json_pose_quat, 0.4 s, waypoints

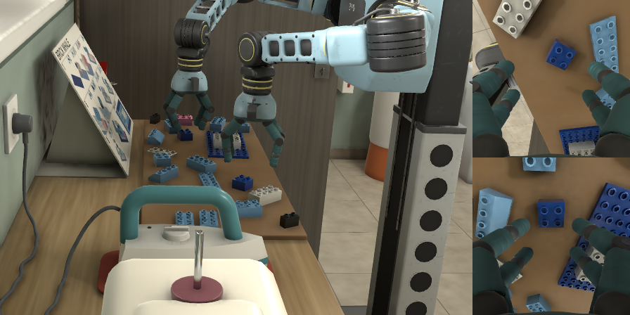R 483 -49 57, 0 0 -100, -97 -24 0, 43, tips 19 -30 131, 19 30 131, -19 30 131, -19 -30 131. L 368 253 76, 0 -1 -100, 97 -24 0, 76, tips 18 46 131, 19 -46 131, -19 -46 131, -19 46 131. Base. Camera 583 1559 506, -13 -94 -31, -99 12 6
{"right": {"position": [0.483, -0.049, 0.057], "rotation": [0.001, 0.787, -0.617, 0.000], "gripper": 0.043, "thumb": [0.019, -0.030, 0.131], "index": [0.019, 0.030, 0.131], "middle": [-0.019, 0.030, 0.131], "ring": [-0.019, -0.030, 0.131]}, "left": {"position": [0.368, 0.253, 0.076], "rotation": [0.003, 0.788, 0.616, -0.002], "gripper": 0.076, "thumb": [0.018, 0.046, 0.131], "index": [0.019, -0.046, 0.131], "middle": [-0.019, -0.046, 0.131], "ring": [-0.019, 0.046, 0.131]}, "base": [0.000, 0.000, 0.000]}

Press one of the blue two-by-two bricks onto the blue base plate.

{"left": {"position": [0.362, 0.311, 0.062], "rotation": [0.002, 0.490, 0.872, -0.003], "middle": [-0.019, -0.045, 0.131]}}
